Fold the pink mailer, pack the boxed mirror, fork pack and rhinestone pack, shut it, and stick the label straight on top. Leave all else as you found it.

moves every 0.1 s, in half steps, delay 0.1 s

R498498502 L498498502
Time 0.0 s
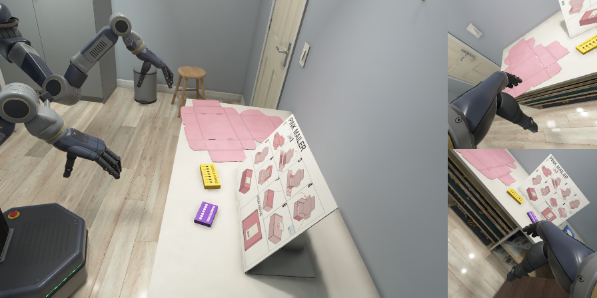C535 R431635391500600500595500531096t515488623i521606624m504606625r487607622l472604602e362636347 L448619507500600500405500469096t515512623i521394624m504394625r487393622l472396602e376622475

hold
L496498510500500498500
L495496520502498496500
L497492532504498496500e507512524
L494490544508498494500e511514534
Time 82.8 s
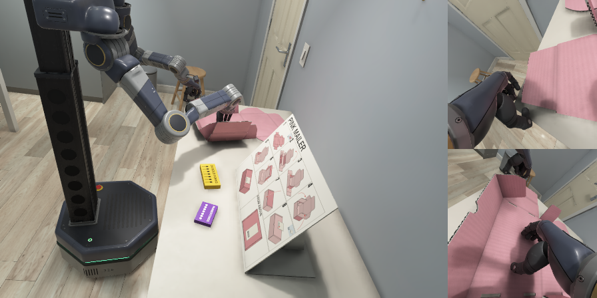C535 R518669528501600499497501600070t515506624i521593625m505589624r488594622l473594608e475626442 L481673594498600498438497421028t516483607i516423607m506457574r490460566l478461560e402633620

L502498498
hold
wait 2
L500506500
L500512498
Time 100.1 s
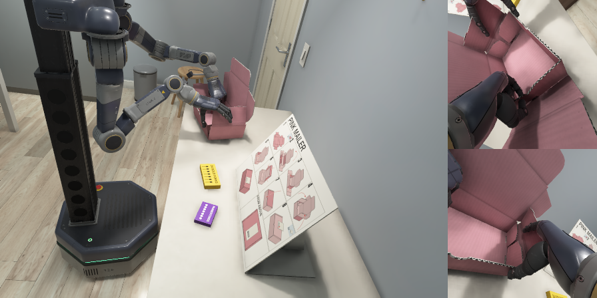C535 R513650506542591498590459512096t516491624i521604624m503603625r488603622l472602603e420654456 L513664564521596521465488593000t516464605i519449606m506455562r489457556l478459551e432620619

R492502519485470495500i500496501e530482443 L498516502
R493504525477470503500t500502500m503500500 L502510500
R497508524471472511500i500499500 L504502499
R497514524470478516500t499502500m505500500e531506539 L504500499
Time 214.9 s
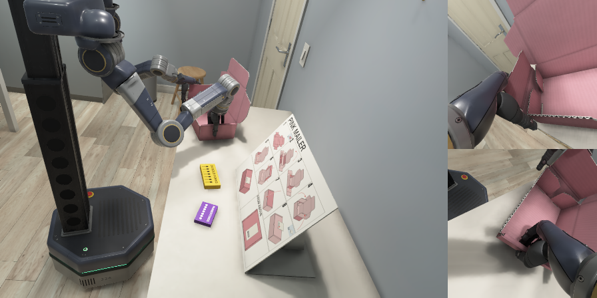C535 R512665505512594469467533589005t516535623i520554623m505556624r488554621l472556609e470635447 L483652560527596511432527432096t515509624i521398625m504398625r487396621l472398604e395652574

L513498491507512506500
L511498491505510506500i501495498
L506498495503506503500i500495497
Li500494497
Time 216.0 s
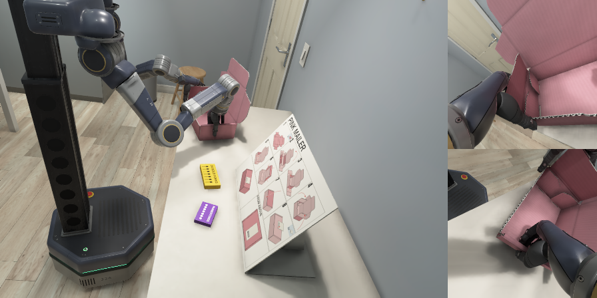C535 R512665506512594469468533589005t516535623i521554623m505556624r488554621l472556609e470635447 L486652558524596514424528441096t515509624i521394624m504398625r487396621l472398604e400650577

Li500495497
Li500496497
hold
L499496498509506496500
L500492494524514490500
L499490489529520487500i501497498e472504504
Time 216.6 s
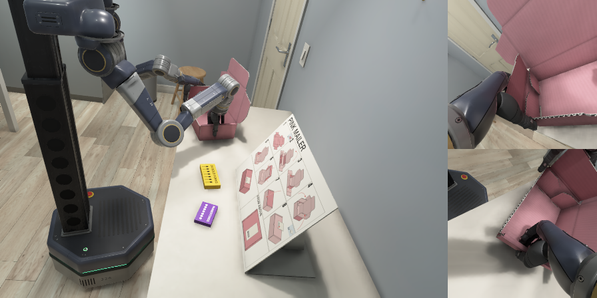C535 R512665506512594469468533589005t516535623i521554623m505556624r488554621l472556609e470635447 L486651558526595517423530443096t515509624i521393624m504398625r487396621l472398604e399650577

L501492484526526489500i501497498e470498516
L503494482523530494500i501497498e480492525
L503498482518532501500
L506504481517530513500
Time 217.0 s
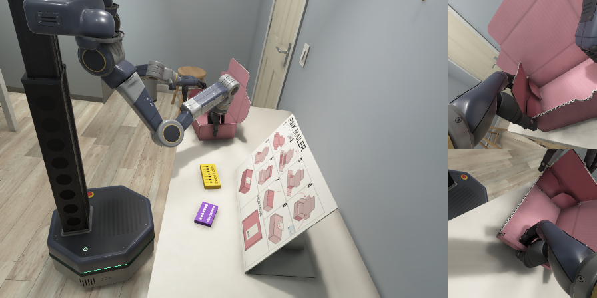C535 R512665506512594469468533589005t516535623i521554623m505556624r488554621l472556609e470635447 L487649556537588529418546466096t515510624i520394624m504398625r487396621l472398604e393650580

L509508482516528523500
Rm500498500 L511514482518522532500
L512516487519512537500i503496498e581480507
L513518491514506537500i504496498
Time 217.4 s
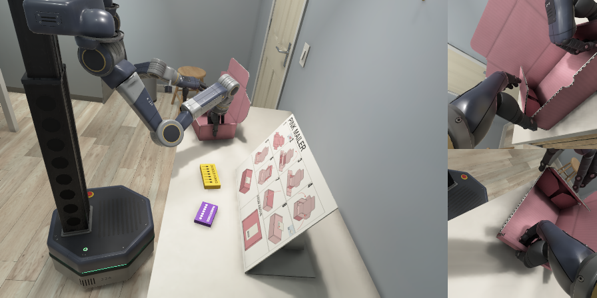C535 R512665506512594469468533589005t516535623i521554623m505556624r488554621l472556609e470635447 L488651552526590535406531490096t515510624i519394624m504398625r487396621l472398604e405646584

L509516496505504535500i504496498
L504514501496502528500i503496498
L501510502493502519500i502496498
L492506506492512512500t500498501
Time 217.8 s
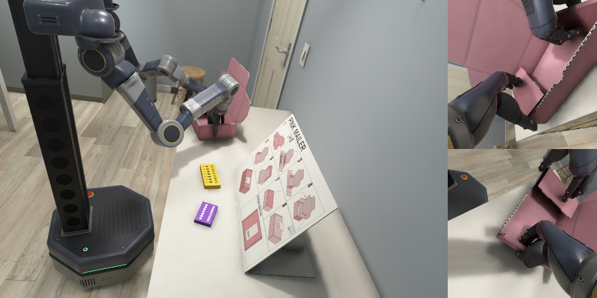C535 R512665506512594469468533589005t516535623i521554623m505556625r488554621l472556609e470635447 L489654551507592538401511493096t515510624i523394624m503397625r487396621l472398604e414643584

L478504510495526509500i499501500
L472502517494540513500i498503501m502501501
L473500521487552517500t499500500i498503501m502504501e449498533
L480498525482560518500t500501500m502505501
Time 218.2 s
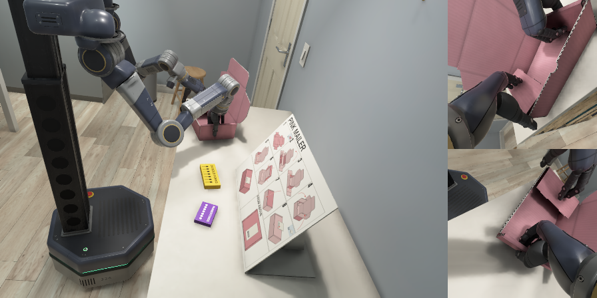C535 R512665506512594469468533589005t516535623i521554623m505556625r488554621l472556609e470635447 L486654553507594533401503512096t515508624i522396625m503393625r487396621l472398604e408644587

L488500528483564516500i500501500m502506501
L500502527483568514500i500501500m502507501
L513504529484570512500
L523506529484568512500m501505501
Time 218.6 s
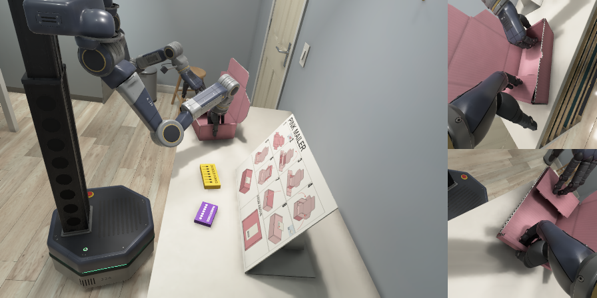C535 R512665506512594469468533589005t516535623i521554623m505556625r488554621l472556609e470635447 L485654558509599515422497563095t515509624i520400626m505397625r487396621l472398604e402638599

L530508527482564511500i501497499
L529508521482556511500i501496498
L529508517485548510500m499500500
L520506510490534505500i500495498
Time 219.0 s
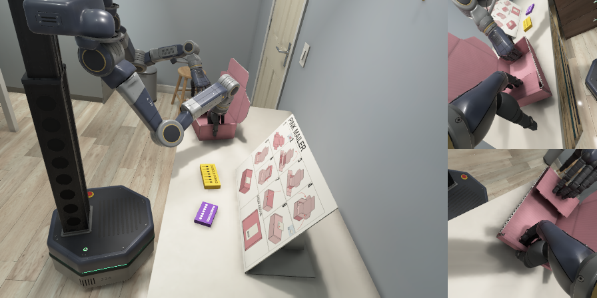C535 R512665506512594469468533589005t516535623i521554623m505556625r488554621l472556609e470635447 L490654562505600500455502589094t515509624i521401626m506400626r487396621l472398604e409632604

L509504505497514503500i500494497m499499500
Li500494497m499499500
Li500494497m499499500
Lt500499500i500493497m499501500r500502500l500501500
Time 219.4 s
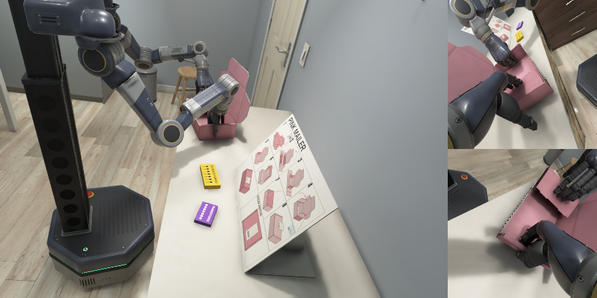C535 R512665506512594469468533589005t516535623i521554623m505556625r488554621l472556609e470635447 L492655563502600494469506595095t515509624i521399626m505399625r487396621l472398604e415628605

L498504493500498500500t500490500i500505499m499510500r500510500l500507503
L497504482498496499500t500487500i500510500m500512500r500513500l500508504
L498504477498496499500t500488500i500511500m500512500r500513500l500505503
L502504478498500499500t500488500i500512500m501512500r500513500l501509503
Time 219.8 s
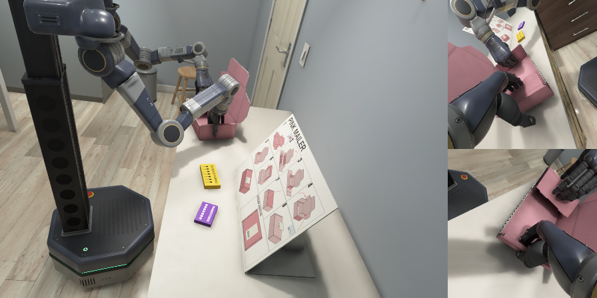C535 R512665506512594469468533589005t516535623i521554623m505556625r488554621l472556609e470635447 L492655561502600493467507594077t515498624i521406625m503406625r487407621l472405607e415629604

Rt504536482m500497499 L504504480t500487500i500512500m500512500r500513500l501511502
L504506485502500501500t500494500i500512500m500512500r500505500l500513501
L503508488510498503500t500496500i500505500m500505500r500505500
L502506492519500506500t500497500i500505500m500505500l500502499
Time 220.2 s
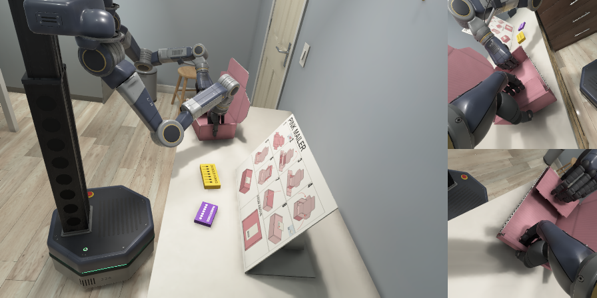C535 R512665506512594469468533589005t516535623i521554623m505556625r488554621l472556609e470635447 L493656557502600495467505594051t515487624i521420625m504421625r487420621l473420609e416629603

L502506494526500510500l500501500e533470509
L502508494530500511500t500499500i500501500m500500501
L501506498523500507500t500492499i500505499m500502500
L500502500512500503500t501485498i500509499m500504500
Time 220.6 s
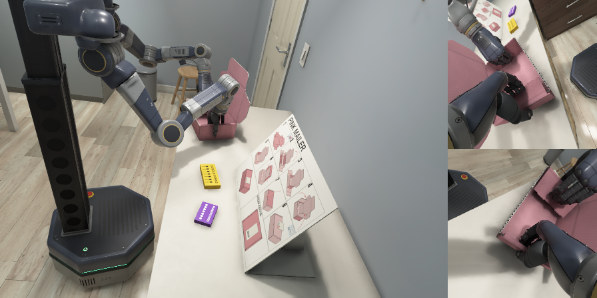C535 R512665506512594469468533589005t516535623i521554623m505556624r488554621l472556609e470635447 L494657556496599514467486593046t515483624i521423625m504422625r487422621l472421609e423624604

Lt501481496i500511498m500506499l500499500
Lt500503500i500498500m500501500
L499500498t499507501i500495501m500498501
Lt499509501i500493501
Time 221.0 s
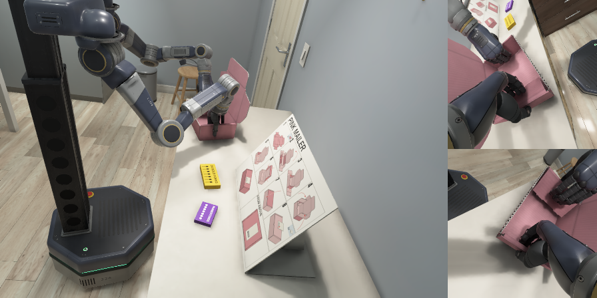C535 R512665506512594469468533589005t516535623i521554623m505556624r488554621l472556609e470635447 L493657557495599515467484593037t516478624i521427625m504425624r487422621l472420609e424623604

Lt500505500i500498500m500498501
Lt500499500i500501500
L496508505506500502500t500489500i500510500r500509500l500508500
L494516515515500506500t500487500i500511500m501500500r500512500l500511500
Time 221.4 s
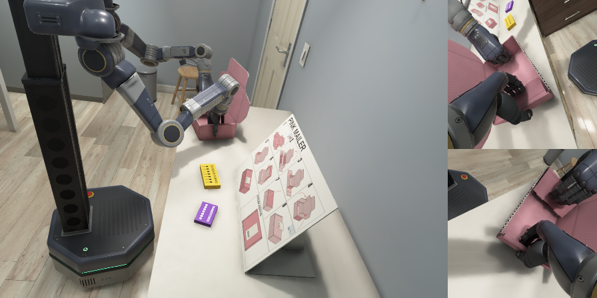C535 R512665506512594469468533589005t516535623i521554623m505556624r488554621l472556609e470635447 L493658557495598517468483593043t515482624i521425625m504423625r487424621l472422609e424623604

L494518515517500507500t500488500i500506500m500501500r500512500l500511500
L497516512517500505500t500492500i500502500m500501500r500507500l500508500
L498510508513500504500t501497499i500504499m500502500r501500500l500499500
L499506504507500504500r500498500
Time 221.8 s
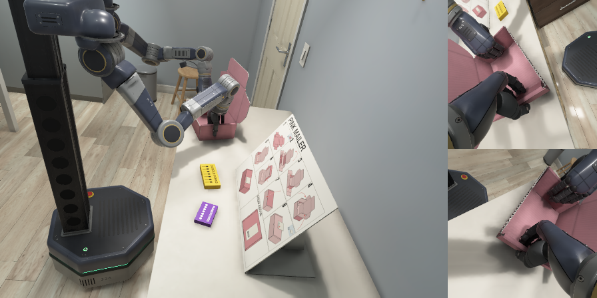C535 R512665506512594469468533589005t516535623i521554623m505556624r488554621l472556609e470635447 L492660559491596527469472591028t515470624i521429626m504424625r487434622l472433609e425622604

L498506501503498503500t500497499i500506499m500505500r500501500l500499500
Lt500497499i500506499r500501500l500502500
hold
Lr500501500
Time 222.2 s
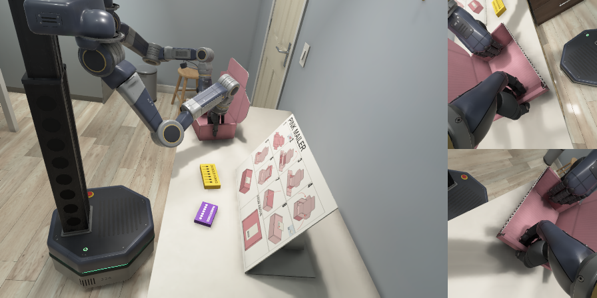C535 R512665506512594469468533589005t516535623i521554623m505556624r488554621l472556609e470635447 L492661559490595529468469590023t515468623i521431625m504429625r487433622l472433609e427621603

hold
L499502502498500499500
L499502504495500496500
L497500503489500495500r500501500
L496498505483500495500t500497499
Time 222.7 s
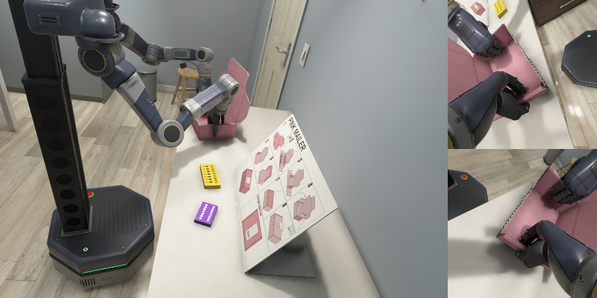C535 R512665506512594469468533589005t516535623i521554623m505556624r488554621l472556609e470635447 L492661559492597525468474591023t516468623i521432625m504429625r487433622l472433609e424623604

L498496506483500495500t500496499i500505499m500501499l500501500
L499496504485500494500t500495499i500506499m500502499r500502499
L499496504489500495500
Lt500495499i499506499r500502499
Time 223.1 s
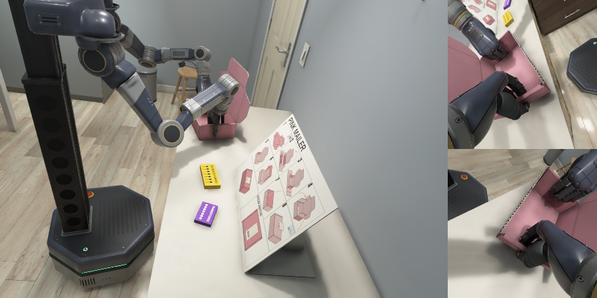C535 R512665506512594469468533589005t516535623i521554623m505556624r488554621l472556609e470635447 L492661560495599514467485593020t516466623i521433625m504430624r487434621l472433610e421625604

Lt501494499i499508499m500501500l500501500
L498498499t501493498i499509498m500502500
Lt501491498i500510498m500503500
Lt501489497i500510497l500502500
Li500511497m500502499
L499502498513500506500t500495499i500505499m500501500r500501500l500501500
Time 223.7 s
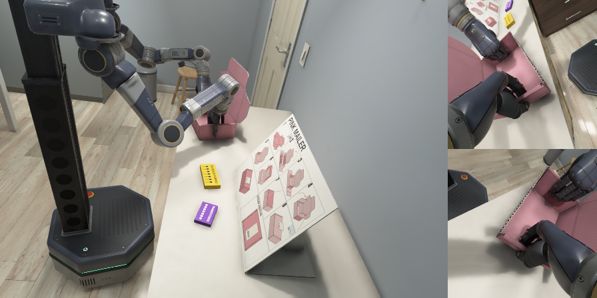C535 R512665506512594469468533589005t516535623i521554623m505556624r488554621l472556609e470635447 L492660560496599513467486593017t516465623i521434626m504432625r487434621l472436610e420626604

L500506492535500514500t500501500i499500500m500499500r500501500l500499500e551460498
L502506492536502512500r500501500
L501504498519500506500t500498499r500499500
Li500501500m500501500r500499500
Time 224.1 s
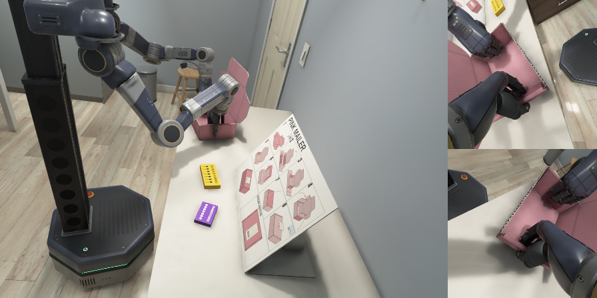C535 R512665506512594469468533589005t516535623i521554623m505556624r488554621l472556609e470635447 L492661559489594532469466589022t515469624i520432626m504431625r487435621l472435610e428620603

Lm500501500
Lt500501501i501502500m500499501r500499501l501502500
L497504503496502499500t501485495i500511497m500504499r501501500l501500500
L497504503488502497500t503469487i500519494m500508498r501503499
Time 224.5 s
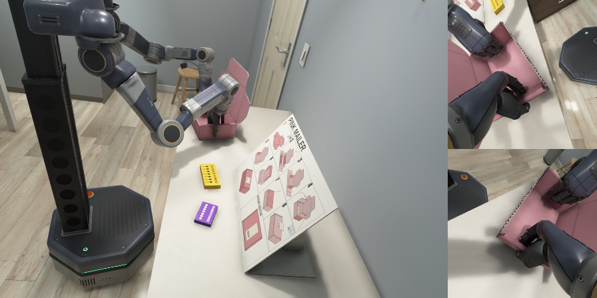C535 R512665506512594469468533589005t516535623i521554623m505556624r488554621l472556609e470635447 L492661559490595531469468589022t515468624i521432626m504431625r487433622l473436610e427620604

L496502505485500496500m500508497r500504499
L496500505481500493500i499519494m500509497
L497498503481500493500t503472487i499520493l500501500
L499498502485500496500t503472487i499521493m500509497r501504499
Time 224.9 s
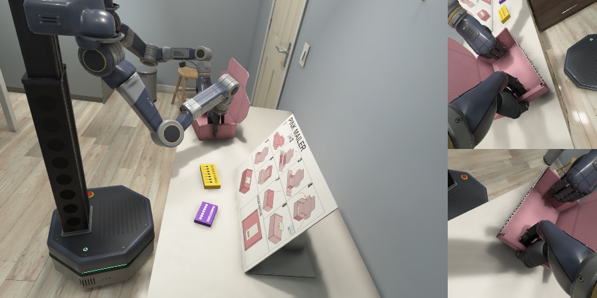C535 R512665506512594469468533589005t516535623i521554623m505556624r488554621l472556609e470635447 L492661560494598517468482593014t515463623i521435625m504434624r487435621l473435610e421624604

L500498500490500497500t504471487r501505499
Lt504471486i499520493l500501500
Lt504471485i499519492m501506498r500504499l500502500
Lt504471485i499518493m501505499l500503500
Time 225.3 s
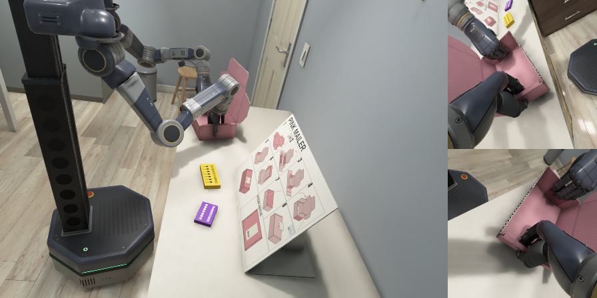C535 R512665506512594469468533589005t516535623i521554623m505556624r488554621l472556609e470635447 L492661561495599513467486593005t516459622i521440624m504439623r488439620l473436610e420625604

Lt504470484
Lt504469483i498519492m500505498r500503500
Lt504468482i498520492m500506498
L500504492510500503500t505467481i499521491r500503499
L501514488522500509500t505466480r500504499
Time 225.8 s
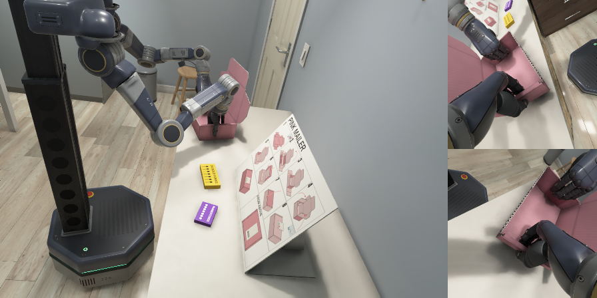C535 R512665506512594469468533589005t516535623i521554623m505556624r488554621l472556609e470635447 L492661561495599514467485593004t515459622i520441625m504440623r488440621l473439609e420625604

L501520488528500510500
L499524489524500509500
L496526493515502506500t504463478i492517492r500503499
L495528494
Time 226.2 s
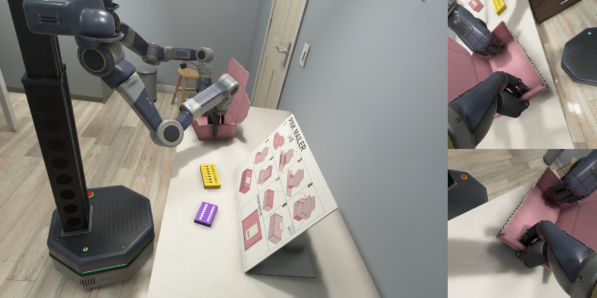C535 R512665505512594469468533589005t516535623i521554623m505556624r488554621l472556609e470635447 L493661560490595531468467589005t517463623i525444623m504442622r488443620l473439609e427621603

L497528497
Rm500497499r500497499
L501522498503500503500
hold
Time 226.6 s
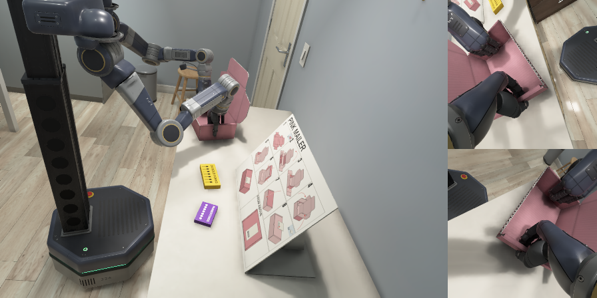C535 R512665505512594469468533589005t516535623i521554623m505556624r488554621l472556609e470635447 L492662560490594531469467589005t515462623i518444623m504442622r487443620l473439609e427621603

hold
R500506500498502499500 L504510501502502501500
R504500501500504500500 L510502503500504500500e507490504
R507500504498506499500 L519500506500506500500
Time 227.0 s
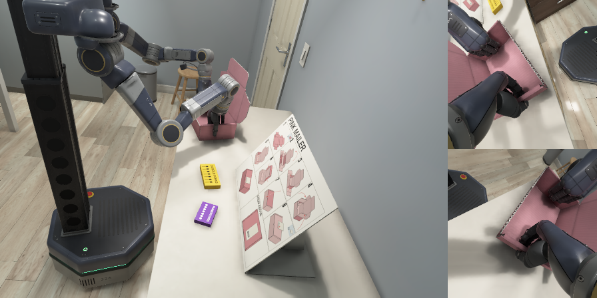C535 R512665506512595470469532589005t516535623i521554623m505556625r487554621l472556609e470636447 L493662560490595531470468590005t515462623i518443623m504442622r487443620l473439609e427620603

R507500504496510499500 L524502509502508501500
R507500506498512499500 L528502510502510499500
R507500506498512499500 L530502511502512499500
R507500506496510499500 L529502508502512501500
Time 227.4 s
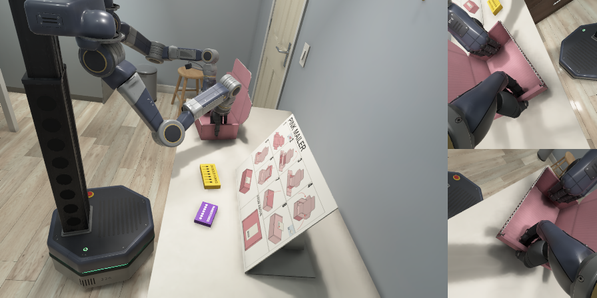C535 R514665507509595469475532591005t516535623i521554623m505556625r487554621l472556609e470635448 L499662562492595531476468592005t514462623i518443623m504442623r487443620l473439609e430618603

R507500506496510499500 L527502508502510501500
R505500506498508499500 L521502506502508499500
R503500503498506499500 L514502502
L506502500502502499500
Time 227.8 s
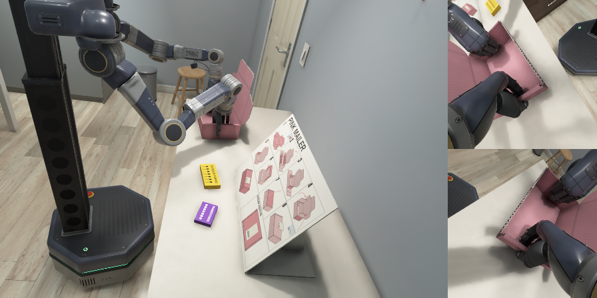C535 R515665508507595468481532593005t516535623i521554623m505556625r487554621l472556609e471635449 L504662564495595532482468593005t514462623i518443623m504442623r487443620l473439609e435615601

hold
hold
R498498501t503528488i499482490 L501498498t505471486i502515495
R498496501t501510497i499493497m500499499r500499500 L501496498t501489497i501505499m500501500r500501500
Rt500499500i500501500m500501500r500501500l500501500 Lt500501500i500499500m500499500r500499500l500499500
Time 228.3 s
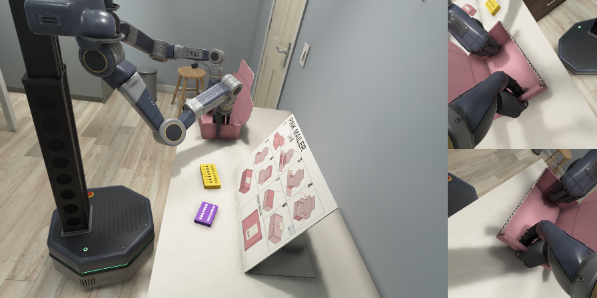C535 R516664508507595468482532593005t516535623i520554623m505556625r487554621l472556609e471635449 L505662564495595532483468593005t515462623i518443624m504442623r487442620l473439609e436615600

R498496499t500498500i501502500m500502500r500502500l500503500 Lt500502500i499498500m500498500r500498500l500497500
Rt500497499i501503500m500504500r500504500l500504500 Lt500502499i499497500m500496500r500496500l500496500
R498490499502500499500t500497499i501504500m500505500r500505500l500505500 L496492499500500500500t500503499i499496500m500495500r500495500l500495500
R499456498518502503500t500488500i500515501m500514500r500514500l500515500 L495462503482498497500t501516500i500484501m500486502r500487501l500487500
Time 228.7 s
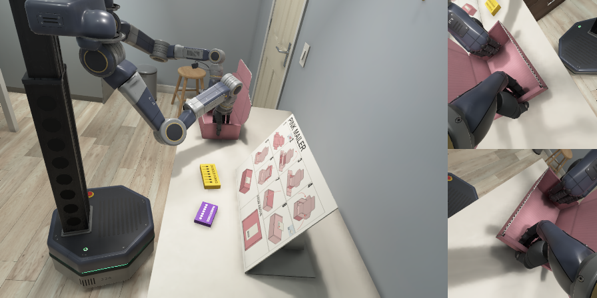C535 R515664508507594468482533593012t515531623i521558623m505559624r487557621l472559609e471634449 L505662564495595532483467593012t514466623i518440624m504439623r487440620l473436610e436615600

R495422494533508508500t500479501i500523502m500516501r500518500l500519501 L494432507466492494500t501519501i502484501m500487502r500485501l500486500
R486418490532524505500t500475501i500528502m500521501r500523501l499527499 L485428508469476493500t501514501i502489501e467506526
R480430482522538502500t500483501i500518501m500519501l500519499 L474438509479462494500t500505501i503496501m500496501e456512529
R478440462515542500500r500514500l501511498 L459446519485458496500e442520529
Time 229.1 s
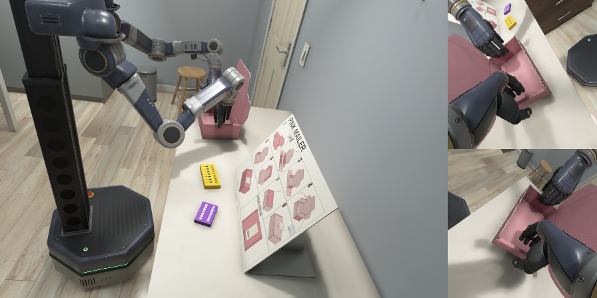C535 R514651507503599485489515598051t515513624i521580626m504576625r487576622l472580610e470635447 L503650564497599514474486595042t515483624i519425625m504426625r487425621l473422610e431615604

R478448439510538501500 L446452534491458495500r500499500e431524530
R481454424508532500500i500501500l501501500e475512464 L436460548495460496500
R481458413506528500500e479502444 L428468554496462499500
R481460407504528499500e480490425 L428470556496464499500
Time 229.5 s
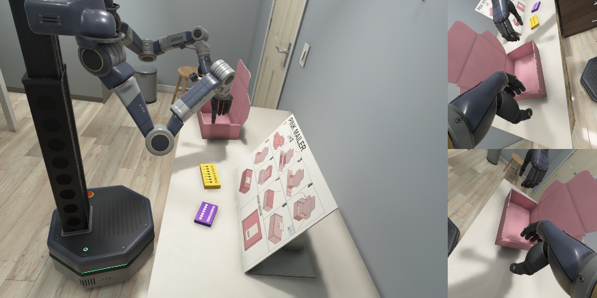C535 R510639496500600495518505598070t515504625i521589626m504589626r487589622l473591608e464639441 L492640571498600505445495583044t515483625i521424626m504424625r487423621l473421610e415621611

R483460408502526499500e478484419 L428468556497464497500
R483462408504526499500e474478417 L425468557498464499500
R483464414504526501500e471476421 L427470558498464499500
R488478449502516501500e481482451 L428470556496464499500
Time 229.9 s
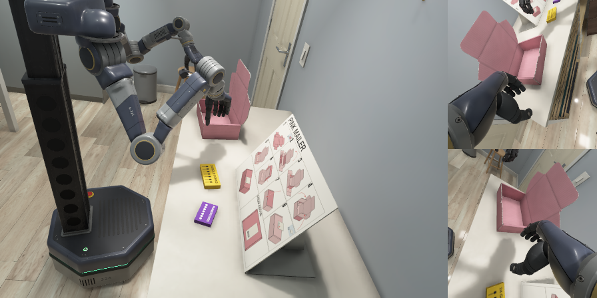C535 R506629473501600499541500591070t515504625i521589626m504589626r487590622l473590609e456635419 L474632586499600502421498561044t515483625i521424626m504424625r487423621l473421610e394627613

R494492484 L432472553498468499500
L459484534500480500500
L486496511
L498500499
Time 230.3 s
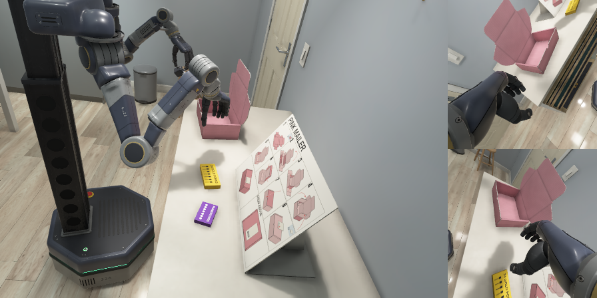C535 R505627469501600500545500589070t515504625i521589626m504589626r487590622l473590609e455634417 L463627595501600500410501544044t515483625i521424626m504424625r487423621l473421610e385628612

hold
hold
hold
hold
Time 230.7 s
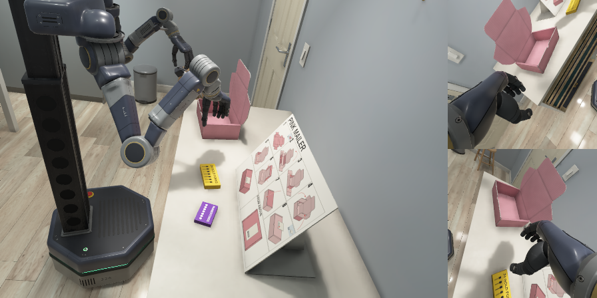C535 R505627469500600499545500589070t515504625i521589626m504589626r487590622l473590609e455634417 L463627594500600500411500545044t515483625i521424626m504424625r487423621l473421610e385628612

R496496499 L498498499
hold
R496498499
hold
hold
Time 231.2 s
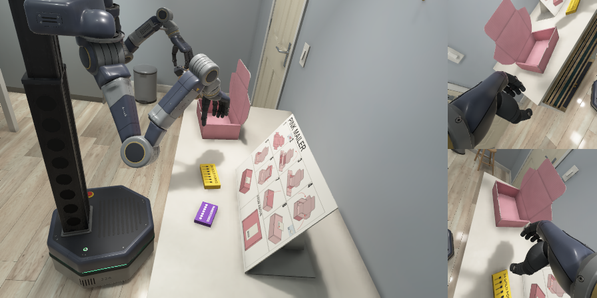C535 R505627469500600500545500589070t515504625i521589626m504589626r487590622l473590609e455634417 L463627594500600500411500545044t515483625i521424626m504424625r487423621l473421610e385628612

B500499500
B499493500
B498484499
L500498494500500500500 B498473498
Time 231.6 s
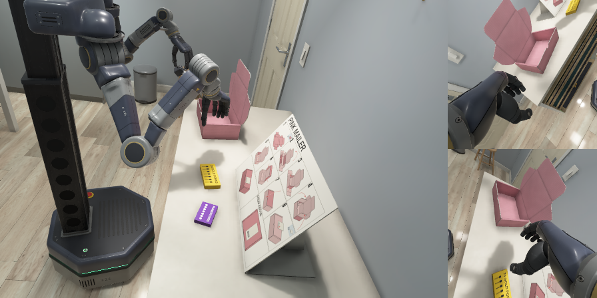C535 R505627468500600499545501589070t515504625i521589626m504589626r487590622l473590609e455634416 L463628593500600500411500545044t515483625i521424626m504424625r487423621l473421610e386628611

B497463497
B496455497
B495448497
B494442497
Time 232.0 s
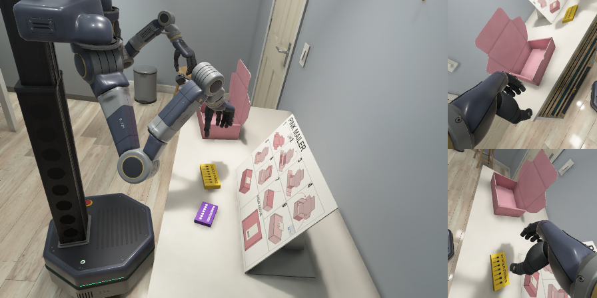C535 R509627449500600499546500589070t515504625i521589626m504589626r487590622l473590609e458634400 L468627575500600500411500546044t515483625i521424626m504424625r487423621l473421610e390628596

B494438497
B494436496
L499498498 B493435496
B493435496
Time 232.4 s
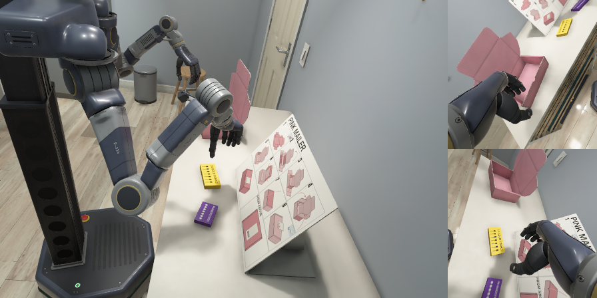C535 R514627420500600499547500588070t515504625i521589626m504589626r487590622l473590609e463634373 L475627547500600500412500547044t515483625i521424626m504424625r487423621l473421610e397628570

B494437496
B494441496
B495446497
B496453497
